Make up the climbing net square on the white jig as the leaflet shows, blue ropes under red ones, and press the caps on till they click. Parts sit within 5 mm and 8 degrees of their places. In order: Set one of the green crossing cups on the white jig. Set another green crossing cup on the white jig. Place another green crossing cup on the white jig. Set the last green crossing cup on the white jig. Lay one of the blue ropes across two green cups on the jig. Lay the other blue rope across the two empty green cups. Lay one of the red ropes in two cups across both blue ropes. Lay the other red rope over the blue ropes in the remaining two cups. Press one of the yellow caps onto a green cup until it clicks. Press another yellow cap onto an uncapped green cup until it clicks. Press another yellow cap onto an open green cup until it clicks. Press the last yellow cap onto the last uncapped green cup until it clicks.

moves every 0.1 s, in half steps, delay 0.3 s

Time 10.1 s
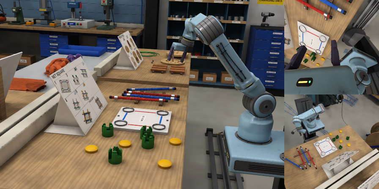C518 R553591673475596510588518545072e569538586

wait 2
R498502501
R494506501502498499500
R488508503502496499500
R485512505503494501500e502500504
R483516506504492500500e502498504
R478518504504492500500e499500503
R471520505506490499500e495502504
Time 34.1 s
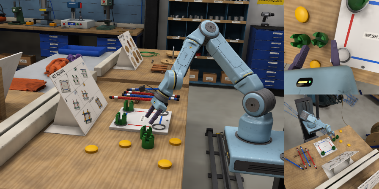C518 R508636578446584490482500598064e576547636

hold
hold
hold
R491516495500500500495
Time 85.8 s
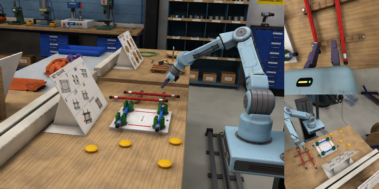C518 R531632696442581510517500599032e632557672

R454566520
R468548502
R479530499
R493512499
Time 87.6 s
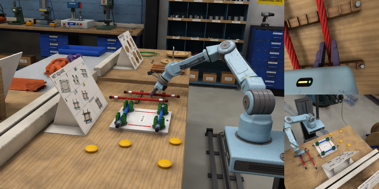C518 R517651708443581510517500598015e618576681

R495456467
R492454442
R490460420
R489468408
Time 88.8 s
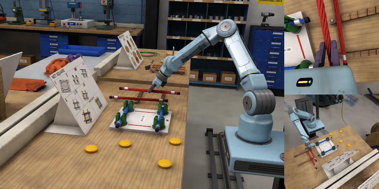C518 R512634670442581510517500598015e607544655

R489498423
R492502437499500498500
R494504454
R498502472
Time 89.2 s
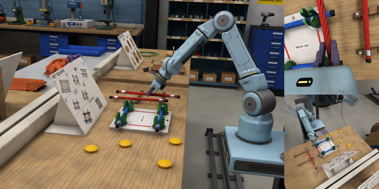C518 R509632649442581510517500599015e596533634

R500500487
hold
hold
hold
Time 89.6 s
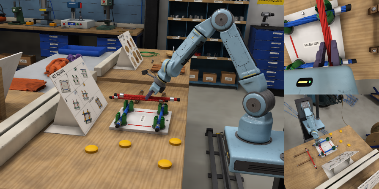C518 R507632639443581510517500599015e591530622

hold
R497508504
R495516504
R496520500
R498522501e465506459
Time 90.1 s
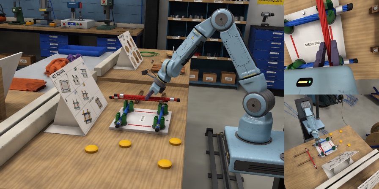C518 R507632638443581510517500599015e591530622

R498526501e459508457
R499530498502500499500e463512469
R501528502e470514479
R501526502e474514484
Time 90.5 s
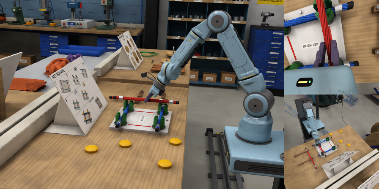C518 R507636639443581510517500599015e585532617

R500516500e484508490
R502504499e494502496
Re501500502
hold
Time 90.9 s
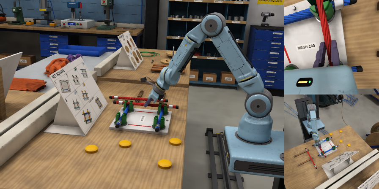C518 R506643639443581510517499599015e578534611

hold
hold
R500500500500500500517
R501500502
R501500502
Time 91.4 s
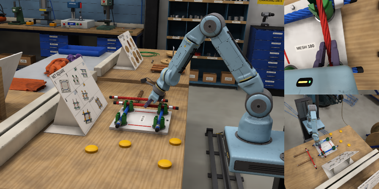C518 R506643638443581510517499599015e577535611

R500498504
R501482506
R502466508
R503464510
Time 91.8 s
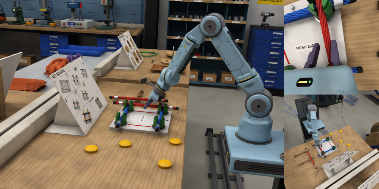C518 R506643639443581510517499599032e577535611

R502478514
R502486517
R504484518
R502482519e550510585
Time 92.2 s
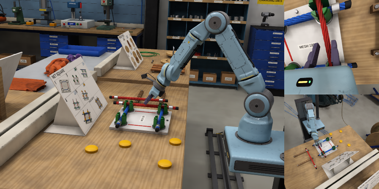C518 R507637641443581511517499599032e583532616

R502480519e553514588
R504480536500498500500e552520586
R510484557e551526582
R515490577498496501500e552532581
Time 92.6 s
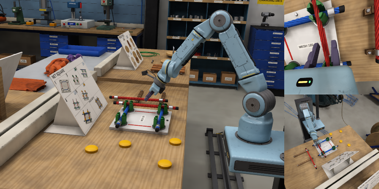C518 R508634645443581511517499598032e591532627

R517496590e555542587
R516502592499498503500
R511508570
R508508540500498500500
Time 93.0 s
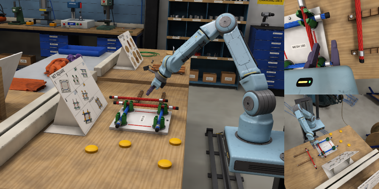C518 R510630658443581509515500599032e602538645

R503504516
hold
hold
hold
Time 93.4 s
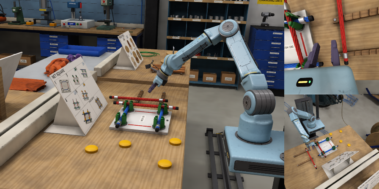C518 R513632671442581508514500599032e611546659

hold
R493510517
R482522537
R470538557500502500500
R461548561
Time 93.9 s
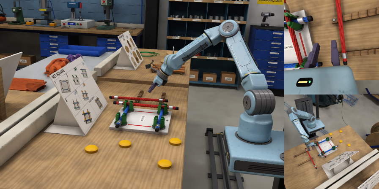C518 R513632672442581508514500599032e611547660

R456560541500502500500
R459562515
R469546500
R481528498
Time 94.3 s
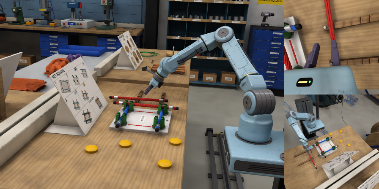C518 R507639682442581509515500599032e607558668

R493512499
hold
hold
hold
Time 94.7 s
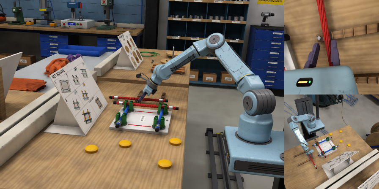C518 R500650684442581509515500599032e598566670

hold
R499500498500500500476
hold
hold
hold
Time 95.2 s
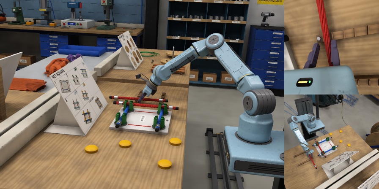C518 R500650684442581509516500599032e598566670

hold
hold
R500490500
R500474500
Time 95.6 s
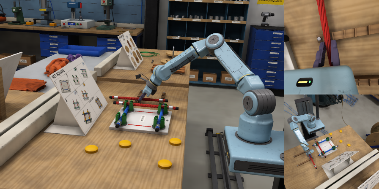C518 R500650684442581509516500599015e598566669

R501456484
R502446459
R502444430
R504454411
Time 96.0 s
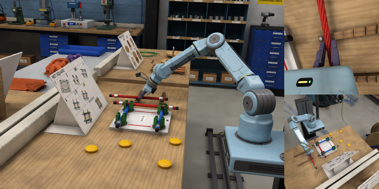C518 R500647684442581509516500599015e599565669

R504462398
R504470394
R503476392
R503480392
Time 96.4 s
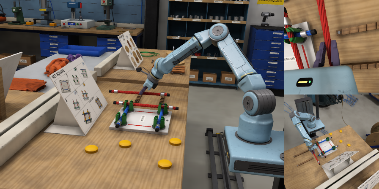C518 R500636668442581509516500599015e598552659

R503484392
R504488394e477458398
R504490394e483468410
R504494394e486476420
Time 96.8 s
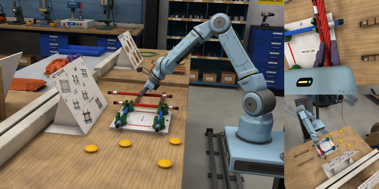C518 R501630644442581509516500599015e593537638

R503498392e486482425
R502502390e487490435
R503506396e486496453
R504512403e483502464
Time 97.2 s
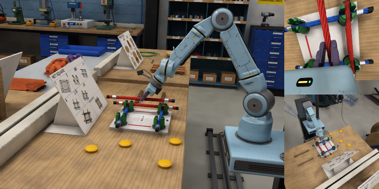C518 R501629620442581509515500599015e589530618

R503512423e482506476
R502510448e486506485
R501506475e492504493
Re496502497
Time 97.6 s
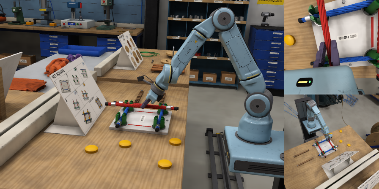C518 R502631598442581509515500599015e585528606

hold
hold
hold
hold
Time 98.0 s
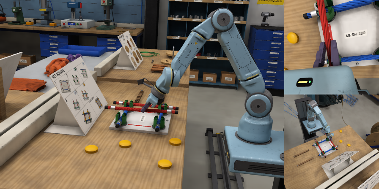C518 R502632593442581509515500599015e583529604

R497506499
R495516498503500501500
R496520500
R498522501
R500526500
R500530500
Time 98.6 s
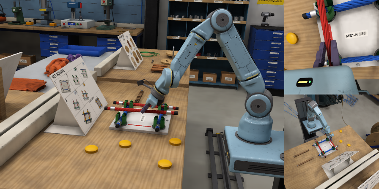C518 R502633593442581509516500599015e582530605

R500530500
R500526500
R502514499
R502504499
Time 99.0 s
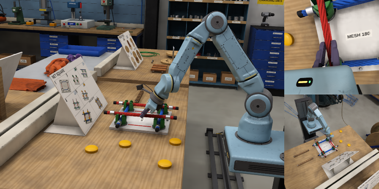C518 R501639593442581510516499599015e577534608

hold
hold
hold
R500502500499500498540
